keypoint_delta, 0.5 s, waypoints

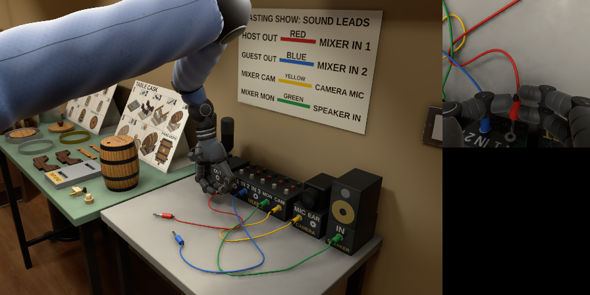R -9 556 1002, 20 97 -17, -68 26 69, 6, tips 0 -16 159, 15 11 160, -15 13 160. Camera 595, 0 37 93, 100 0 0

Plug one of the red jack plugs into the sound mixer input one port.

R508502504502501507510498499t500504498i500497498m500496498
